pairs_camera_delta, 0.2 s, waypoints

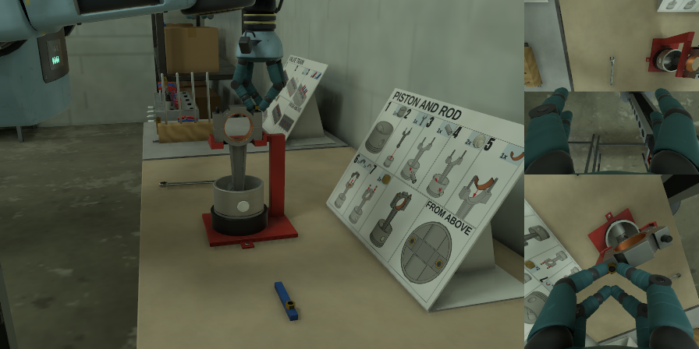R -4 -140 894, 0 95 33, -95 -10 28, 8, tips 19 -11 130, 19 13 130, -19 4 130, -19 -7 130. L -147 -376 1073, 0 95 32, 22 32 -92, 112, tips 19 66 131, 19 -66 131, -19 -66 131, -19 66 131. Base. Camera 416, 0 -95 -33

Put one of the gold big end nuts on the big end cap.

R: position x=+4 y=+1 z=-2 rotation rx=-0.1 ry=+11.8 rz=+4.1 grip=-8 thumb thumb_x=+0 thumb_y=+7 thumb_z=-3 index index_x=+0 index_y=-12 index_z=-5 middle middle_x=+0 middle_y=-14 middle_z=-7 ring ring_x=+0 ring_y=+13 ring_z=-6 | L: position x=+0 y=+0 z=+0
